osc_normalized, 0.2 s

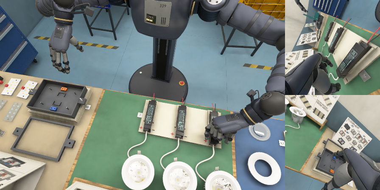R 473 -239 206, 0 0 -100, 100 0 0, 96, tips 15 -12 123, 21 106 124, 4 106 125, -13 107 122, -28 104 102. L 555 377 57, 48 6 -87, -12 99 0, 37, tips 15 -11 124, 15 -82 125, 7 -44 67, -10 -41 59, -21 -39 54. Camera 805 194 698, -46 -20 -86, -34 94 -4

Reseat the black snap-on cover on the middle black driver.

[0.000, 0.000, 0.000, 0.000, 0.000, 0.000, -1.00, 0.000, 0.000, 0.000, 0.000, 0.000, 0.000, 0.000, 0.000, 0.000, 0.000, 0.000, 0.000, 0.000, 0.000, 0.000, -0.018, 0.104, 0.199, 0.000, 0.000, 0.000, 0.16, 0.000, 0.000, 0.000, 0.000, 0.000, 0.000, -0.006, 0.001, 0.032, 0.001, 0.008, 0.002, 0.000, 0.000, 0.000]
